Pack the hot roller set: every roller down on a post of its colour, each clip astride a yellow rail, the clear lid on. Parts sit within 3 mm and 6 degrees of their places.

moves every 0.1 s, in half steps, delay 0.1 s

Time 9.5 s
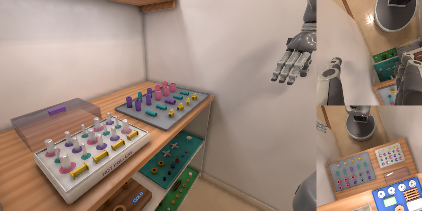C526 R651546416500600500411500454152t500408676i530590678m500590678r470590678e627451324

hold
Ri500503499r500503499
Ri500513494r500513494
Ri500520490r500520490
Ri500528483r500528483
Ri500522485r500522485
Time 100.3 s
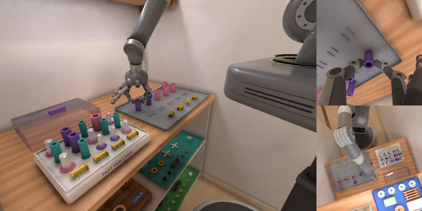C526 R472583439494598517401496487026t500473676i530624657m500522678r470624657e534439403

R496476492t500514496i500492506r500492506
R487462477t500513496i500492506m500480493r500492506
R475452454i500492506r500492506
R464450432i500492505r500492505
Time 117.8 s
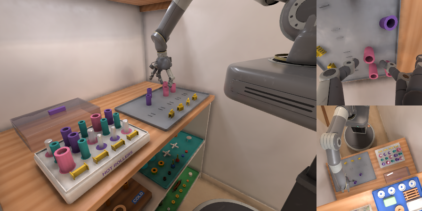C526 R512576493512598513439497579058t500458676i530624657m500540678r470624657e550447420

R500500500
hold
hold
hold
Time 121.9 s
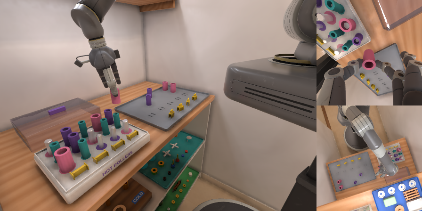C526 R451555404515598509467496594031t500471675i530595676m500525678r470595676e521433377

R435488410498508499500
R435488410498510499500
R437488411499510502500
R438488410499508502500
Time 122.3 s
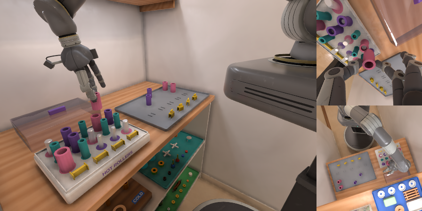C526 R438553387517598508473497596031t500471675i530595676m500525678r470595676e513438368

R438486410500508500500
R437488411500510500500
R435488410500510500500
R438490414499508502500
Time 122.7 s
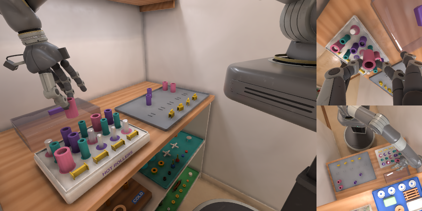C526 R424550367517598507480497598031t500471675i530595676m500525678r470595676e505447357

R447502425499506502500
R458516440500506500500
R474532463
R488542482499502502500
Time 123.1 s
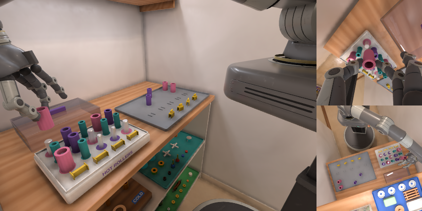C526 R412551349518598506486497599031t500471675i530595676m500525678r470595676e497462347

R496534495
R498520499
R500508500
R502504501
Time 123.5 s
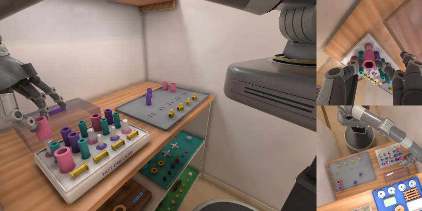C526 R411557347517598505487497599031t500471675i530595676m500525678r470595676e495468346

hold
hold
hold
R501502503
R502508504501500503500
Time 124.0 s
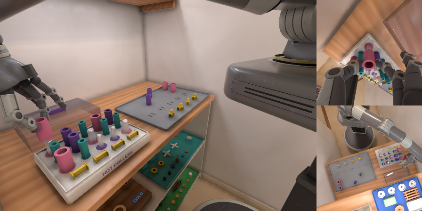C526 R411558347517598505487497599031t500471675i530595676m500525678r470595676e495467346

R502516504
R503524502499500502500
R502534501
R499542502
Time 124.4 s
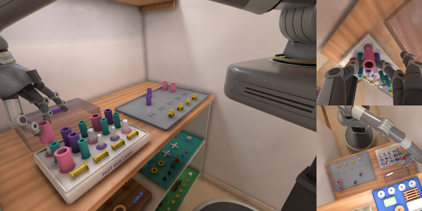C526 R411562348516599505487497599031t500471675i530595676m500525678r470595676e496467347

R500546500
R502548501
R502536501
R499520502
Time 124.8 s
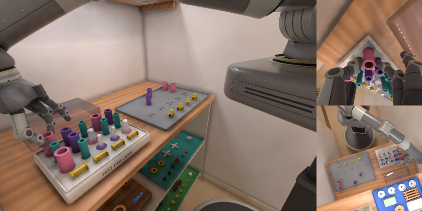C526 R411571348516599505487497599031t500471675i530595676m500525678r470595676e494472347

R502508501
R502502501
hold
hold
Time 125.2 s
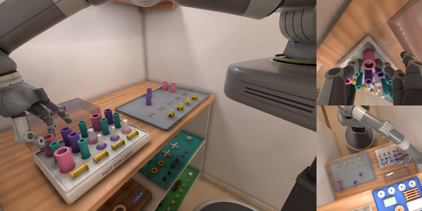C526 R411574348516599505487497599031t500471675i530595676m500525677r470595676e494474347

R502504501t500507498m500490497
Rt500500501m500499500
Rt500498500m500501500
R502502501t500497500m500503500
R502492501t500496500m500504500
R501472503t500493500i500508496m500509500r500509496e503484509
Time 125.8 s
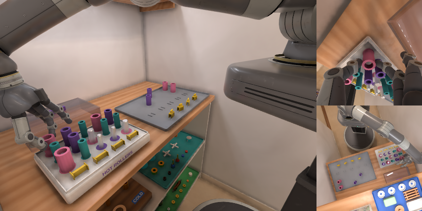C526 R411574348516599505487497599035t500468676i530595676m500527678r470595676e494474347

R502446504t500493500i500517491r500517491
R504430508t500496500i500517490r500520488
R515436525i500516489r500519487
R526456547i500513490r500513490
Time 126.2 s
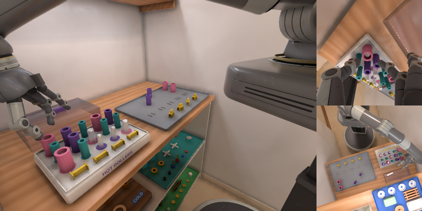C526 R412562349515599505487497599050t500462676i530611668m500536678r470612667e496467349

R540480573i500511491r500509493
R549500589i500507494
R553510596i500504497r500505496
R553512596
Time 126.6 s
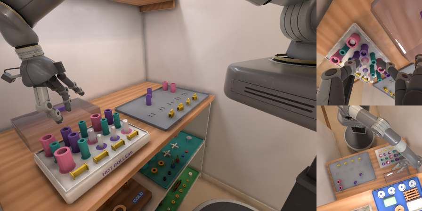C526 R421559366516599505487497599051t500462676i530623658m500536678r470622660e501455357

R553512596r500502498
R553510596
R553510599
R553512596
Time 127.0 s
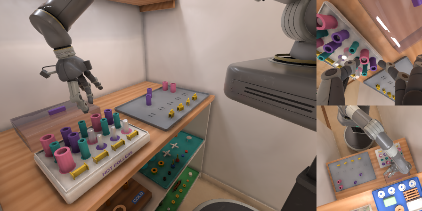C526 R432562388516599505487497599051t500462676i530625657m500536678r470625657e507447368

R553512596501500498500
R553512596
R553512596
R553512596e527500552
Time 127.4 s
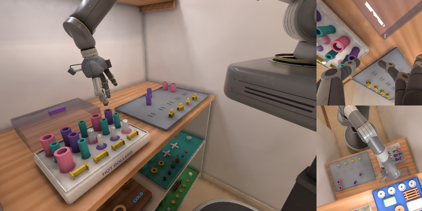C526 R442564406516599505487497599051t500462676i530625657m500536678r470625657e512445378

R553510599
R553512599
R551512595
R551512595
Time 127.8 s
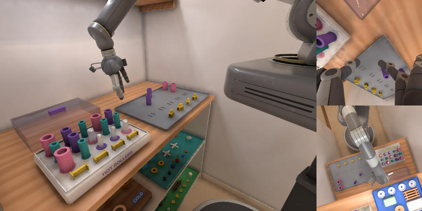C526 R455567431516599505487497599051t500462676i530625657m500536678r470625657e518445390

R553512596
R555512598
R553510596
R551512595
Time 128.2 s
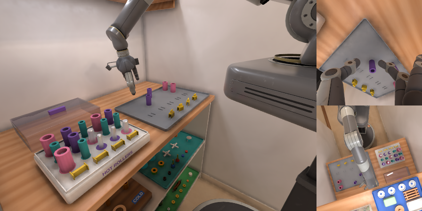C526 R465570450516599505487497599051t500462676i530625657m500536678r470625657e523448400

R553512596
R553512596
R551512593503500499500
R546514585
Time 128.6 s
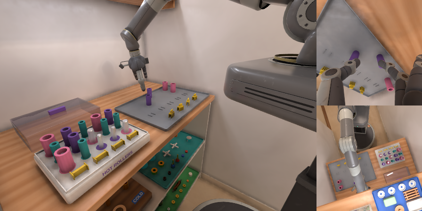C526 R477572471516599505487497599051t500462676i530625657m500536678r470625657e528455410

R534514564
R522512542
R509508518
R504502505
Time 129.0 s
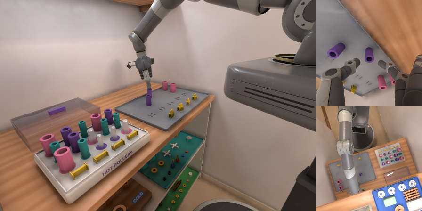C526 R484575486517598505487497599051t500462676i530625657m500536678r470625657e531462416

R500500500
hold
hold
R500514500t500505500m500496500
R501528498
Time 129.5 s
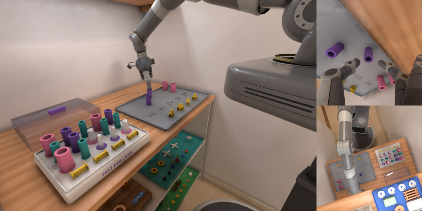C526 R485576486517598506487496599051t500462676i530625657m500536678r470625657e532463416

R501532498t500505500m500496500
R500526500t500505500m500496500
R500516500t500505500m500496500
R500506500t500505500m500496500
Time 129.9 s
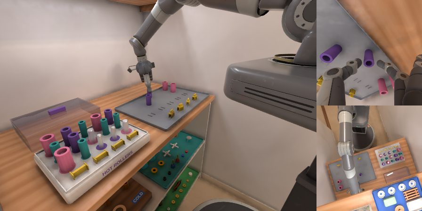C526 R485582486517598506487496599041t500467676i530625657m500531678r470625657e531466417

Rt500505500m500496500
Rt500505500m500496500
Rt500505500m500496500
Rt500505500m500496500
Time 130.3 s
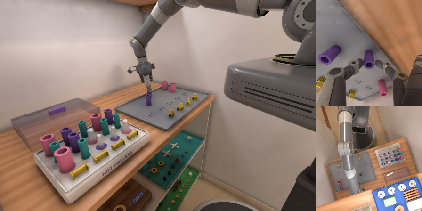C526 R485583486517598506487496599030t500473676i530625657m500527678r470625657e531467417

Rt500501500m500499500
Rt500504498i500499501m500492497r500497502
R500498500t500509497i500495504m500484495r500493506
R500488500t500513495i500491508m500480492r500493506
R501472498m500481493r500492506
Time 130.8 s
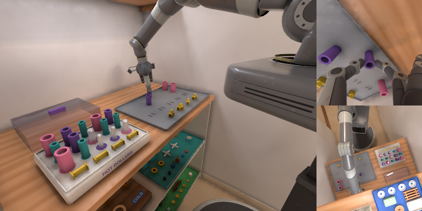C526 R485582486517598506487496599025t500475676i530623659m500524677r470622659e531467417

R499446497500502500500t500513495i500492506r500492506
R498428492500504500500i500492506m500481494r500492506e511456491
R493430471500510500500i500492505r500492505
R486444447498516499500t500513496i500492505r500492505
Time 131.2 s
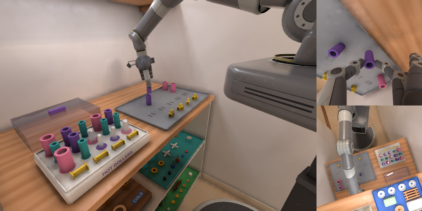C526 R485572485517598506488496599024t500476675i530613667m500523677r470612667e532460416

R476462421498524499500r500492505
R473480404498530499500i500494503r500492505
R470488395498532499500
R470488395498532499500i500495503m500480493r500496502
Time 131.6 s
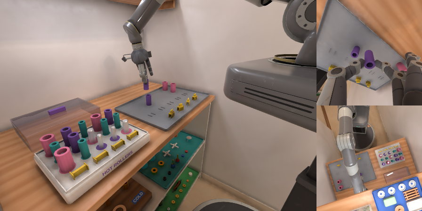C526 R480563469517598503506496600024t500476675i530604672m500524678r470603673e531448407

R471486393500534500500i500495503
R471486393500534500500
R470488395498532499500i500498501r500498501
R470488395498532499500
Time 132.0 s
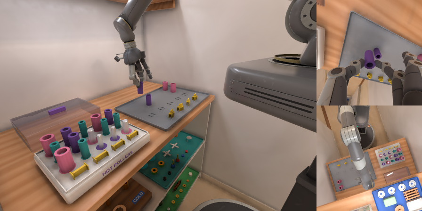C526 R474560446517599499531496595024t500476675i530598675m500524678r470599675e528438396

R470488395498534499500
R473486394498534499500
R473488394498532499500
R472488396499532502500e497476459
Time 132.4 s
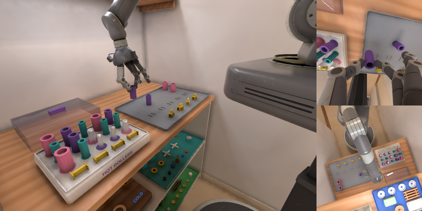C526 R469558425517598495551496586024t500476675i530598675m500524678r470597676e525432385

R470488395499534502500e498478460
R473488394498534499500
R471488393498532499500
R471488393500532500500
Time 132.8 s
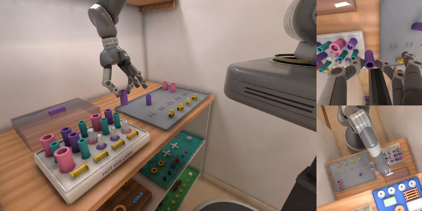C526 R462555399515598490574496567024t500476675i530598675m500524678r470597676e524428375

R472486396499532502500
R474488395499532502500
R472488396500532500500
R472490399498532499500
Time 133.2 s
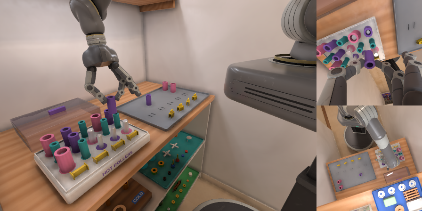C526 R456553375511598487588496547024t500476675i530598675m500524678r470597676e523424364

R478504415497526501500
R484518438499520502500
R490528464500512500500
R496528485
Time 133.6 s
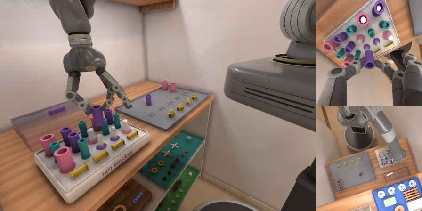C526 R451553358509598484595496530024t500476675i530598675m500524678r470597676e521424355

R498518496
R500508500499500502500
hold
hold
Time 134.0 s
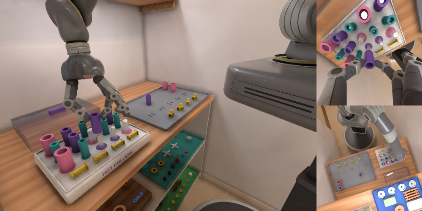C526 R450557354509598484596496526024t500476675i530598675m500524678r470597676e519426354

hold
R500504500501500498500
R500510500502500497500
R500520500
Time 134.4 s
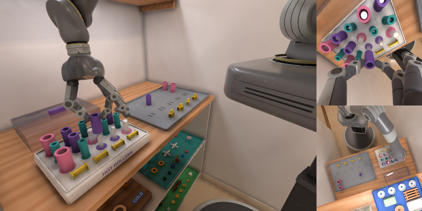C526 R450558354509598485596495526024t500476675i530598675m500524678r470597676e519427354

R500526500501500498500
R501536498
R501542498
R501546498
